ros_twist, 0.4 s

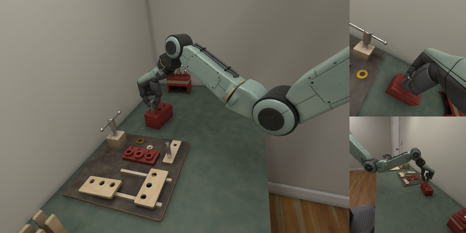R 734 -266 929, 4 -1 -100, 97 -23 5, 1, tips 20 42 148, 21 71 150, 8 54 76, -13 51 67. Base. Camera 398 342 1302, 31 -78 -54, -94 -32 -9

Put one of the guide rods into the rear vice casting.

twist: {linear: {x: -0.004, y: 0.002, z: 0.050}, angular: {x: 0.00, y: 0.00, z: 0.00}}
gripper: {position: 0.003}
thumb: {thumb_x: -0.001, thumb_y: -0.011, thumb_z: 0.002}
index: {index_x: -0.002, index_y: 0.011, index_z: 0.002}
middle: {middle_x: 0.000, middle_y: 0.000, middle_z: 0.000}
ring: {ring_x: 0.000, ring_y: 0.000, ring_z: 0.000}
cmd_vel: {linear: {x: 0.000, y: 0.000}, angular: {z: 0.000}}
